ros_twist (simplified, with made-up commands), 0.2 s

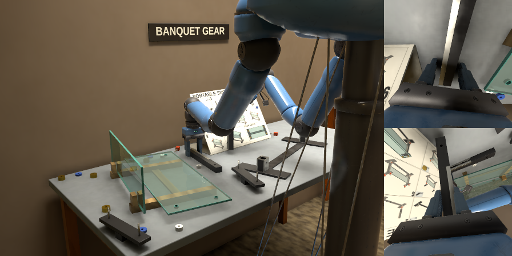R 569 -98 200, 24 67 -70, -92 38 5, 29. L 634 82 17, 0 0 -100, 11 99 0, 50. Base. Camera -644 907 532, 81 -52 -25, -54 -84 -2

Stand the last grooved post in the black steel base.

right_twist: {linear: {x: 0.000, y: 0.000, z: 0.000}, angular: {x: 0.00, y: 0.00, z: 0.00}}
right_gripper: {position: 0.001}
left_twist: {linear: {x: 0.005, y: 0.001, z: -0.012}, angular: {x: 0.00, y: 0.02, z: -0.01}}
left_gripper: {position: 0.010}
cmd_vel: {linear: {x: 0.000, y: 0.000}, angular: {z: 0.00}}
